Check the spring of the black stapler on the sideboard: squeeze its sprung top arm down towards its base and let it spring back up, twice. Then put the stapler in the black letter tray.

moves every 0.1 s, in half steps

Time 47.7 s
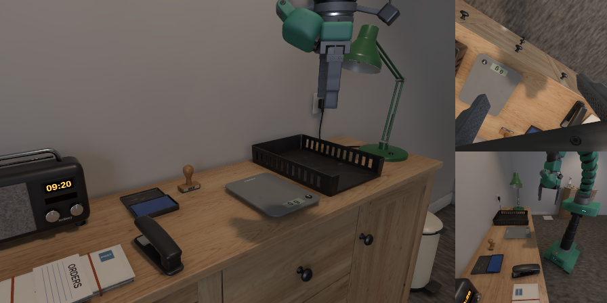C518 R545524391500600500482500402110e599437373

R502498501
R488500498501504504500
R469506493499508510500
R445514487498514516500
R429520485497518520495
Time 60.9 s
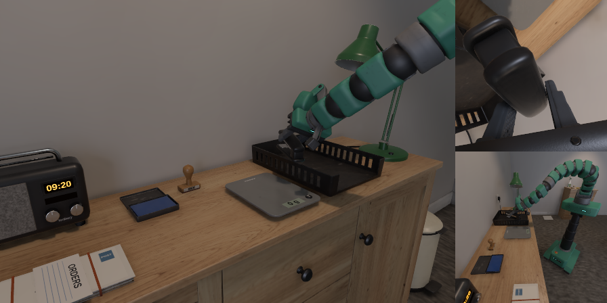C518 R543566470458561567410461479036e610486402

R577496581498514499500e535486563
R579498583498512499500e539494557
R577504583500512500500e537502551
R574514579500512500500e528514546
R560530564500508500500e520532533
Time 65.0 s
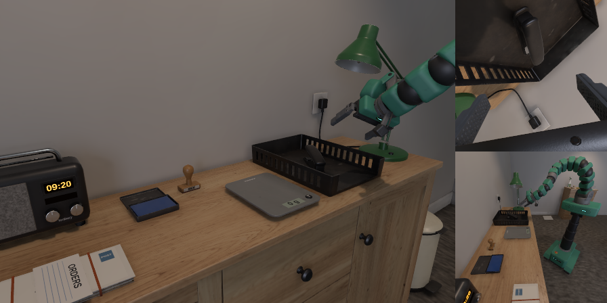C518 R590559474467561572409460491110e655477421

hold
hold
hold
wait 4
R502498501
hold
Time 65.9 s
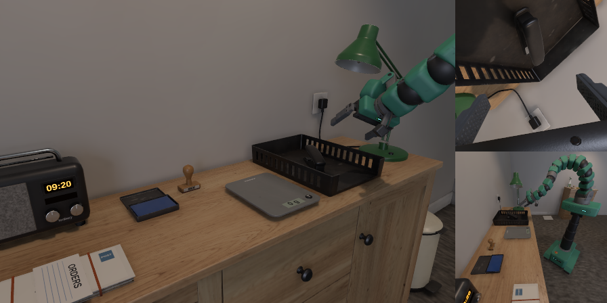C518 R590559474467561572408461491110e653474421

hold
hold
hold
hold
hold
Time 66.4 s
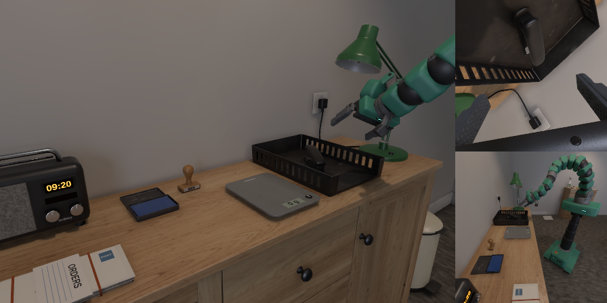C518 R590559474467561572409461491110e653474421

done
